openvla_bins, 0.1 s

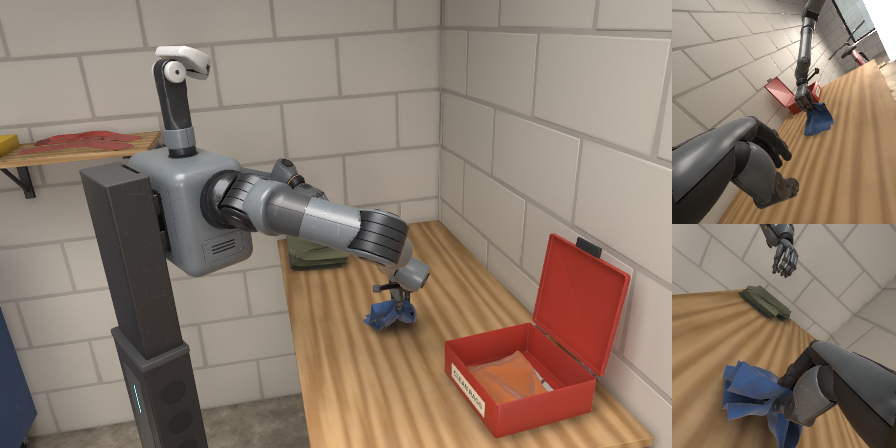R 172 221 1467, 6 82 58, -8 -57 82, 0, tips 14 33 123, 23 47 124, 6 49 125, -13 48 121. L -64 -15 1776, 32 94 12, -67 14 73, 25, tips 17 -26 123, 25 -67 124, 6 -67 124, -14 -67 121. Base. Camera 844, -6 -93 -37

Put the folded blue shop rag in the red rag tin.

129 133 126 128 125 126 0 128 128 128 128 128 128 128 128 128 128 128 128 128 128 128 128 128 128 66 128 128 128 128 128 128 128 128 128 128 128 128 128 128 128
